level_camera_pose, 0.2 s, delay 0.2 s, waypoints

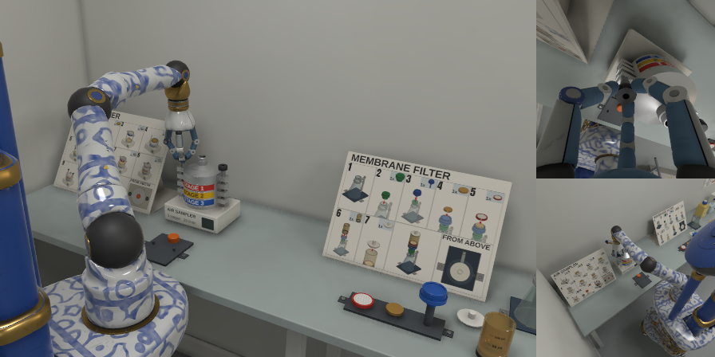R -241 531 1392, 3 100 2, 90 -2 -44, 20, tips 0 -18 145, 17 6 146, -13 12 146. Base. Camera 724, 2 39 92, 100 -4 0
R440633598503600502590498456020t500500500i500500500m500500500 B500500500

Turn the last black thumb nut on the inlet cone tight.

R440632598503600502554500416006t500520489i468493481m521475482 B500501500
